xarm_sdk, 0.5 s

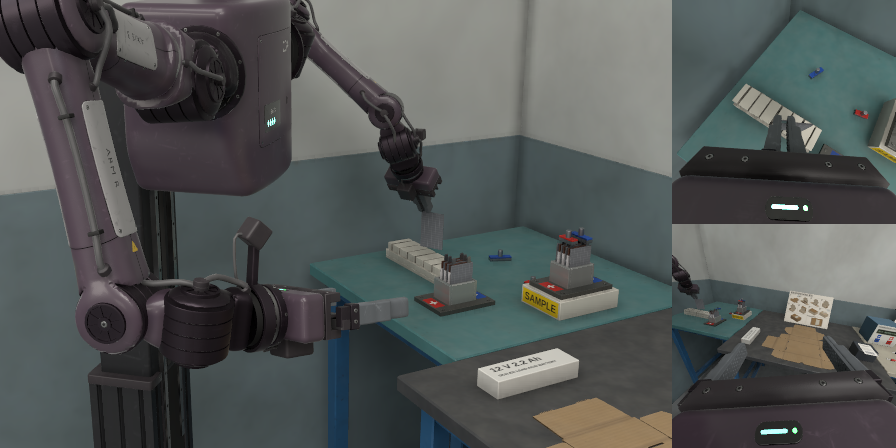R 341 -375 351, 61 78 -14, 79 -58 21, 110. L 271 662 169, 21 59 -78, 94 -34 0, 7. Base. Camera 532 -1297 732, -22 93 -29, 97 23 1
right.set_servo_cartesian([341.3, -374.8, 351.2, 123.5, -75.7, 109.5])
right.set_gripper_position(850)
left.set_servo_cartesian([271.4, 661.9, 169.2, -179.6, -39.1, 69.8])
left.set_gripper_position(54)
base.move(0.0, 0.0, 0.0)

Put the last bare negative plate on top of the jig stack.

right.set_servo_cartesian([341.8, -375.1, 351.1, 123.4, -75.7, 109.5])
left.set_servo_cartesian([298.5, 622.4, 171.0, -179.8, -39.2, 19.7])
left.set_gripper_position(0)
